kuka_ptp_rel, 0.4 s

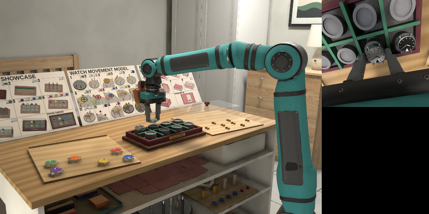R joints 8 3 98 0 79 17, 685 -91 91, 0 1 -100, 44 90 1, 43. Base. Camera 47 1175 485, 42 -88 -23, -90 -43 1

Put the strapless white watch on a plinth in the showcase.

PTP_REL {A1 0.13, A2 0.05, A3 0.57, A4 -0.14, A5 -0.76, A6 -0.34}
GRIP(39.7)
